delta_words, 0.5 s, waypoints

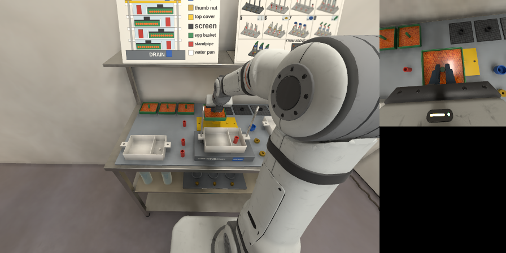R 129 426 585, 0 84 54, 100 1 -1, 12. Base. Head 1 43. Camera 572, 0 68 73, 100 0 0

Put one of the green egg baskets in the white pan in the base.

R right 5 up 15 near 121 tipnear 3 close 12
